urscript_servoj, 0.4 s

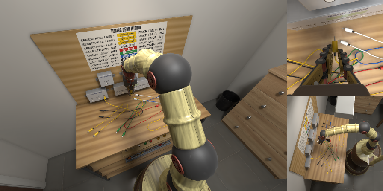R joints -3 12 24 87 -3 46 13, 664 22 124, 18 -3 -98, -15 -99 0, 13. Torso joints 66. Base. Head -22 48. Camera 50 162 776, 62 -25 -74, -37 -93 0
servoj([-0.0513, 0.2074, 0.4272, 1.5162, -0.0537, 0.8114, 0.2324])
rq_move(231)
set_torso([0.066])
set_base([0.000, 0.000, 0.0000])
set_head([-0.3785, 0.8349])

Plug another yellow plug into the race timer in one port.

servoj([-0.1717, 0.2769, 0.4336, 1.4662, -0.0314, 0.7861, 0.1750])
rq_move(255)
set_base([0.000, 0.000, -0.0001])
set_head([-0.3756, 0.8352])
